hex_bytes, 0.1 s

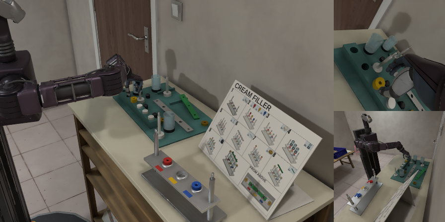R -158 768 1432, 0 100 0, 67 0 75, 38, tips 12 14 104, 20 65 105, 5 64 105, -8 34 56, -18 32 50. Base. Camera 862, 0 52 85, 100 1 0

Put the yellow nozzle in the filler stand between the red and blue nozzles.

8007FF85D8008008009B07FF8218008008008008017EA801800800800800800800800800800
